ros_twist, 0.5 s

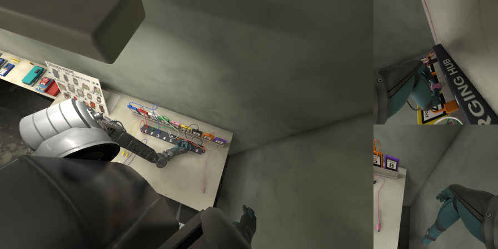R 251 -266 257, -1 0 -100, 100 0 -1, 96, tips 15 -12 123, 21 106 124, 4 106 125, -13 107 122. L 298 197 69, 79 55 -26, -58 81 -4, 5, tips 17 -33 106, 18 -59 109, 6 -45 63, -10 -43 56. Base. Camera 191 42 970, 19 25 -95, 80 -59 0

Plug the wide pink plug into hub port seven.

right_twist: {linear: {x: 0.000, y: 0.000, z: 0.000}, angular: {x: 0.00, y: 0.00, z: 0.00}}
right_gripper: {position: 0.096}
right_thumb: {thumb_x: 0.000, thumb_y: 0.000, thumb_z: 0.000}
right_index: {index_x: 0.000, index_y: 0.000, index_z: 0.000}
right_middle: {middle_x: 0.000, middle_y: 0.000, middle_z: 0.000}
right_ring: {ring_x: 0.000, ring_y: 0.000, ring_z: 0.000}
left_twist: {linear: {x: 0.000, y: 0.000, z: 0.000}, angular: {x: 0.00, y: 0.00, z: 0.00}}
left_gripper: {position: 0.000}
left_thumb: {thumb_x: 0.000, thumb_y: 0.000, thumb_z: 0.000}
left_index: {index_x: 0.000, index_y: 0.000, index_z: 0.000}
left_middle: {middle_x: 0.000, middle_y: 0.000, middle_z: 0.000}
left_ring: {ring_x: 0.000, ring_y: 0.000, ring_z: 0.000}
cmd_vel: {linear: {x: 0.000, y: 0.000}, angular: {z: 0.000}}
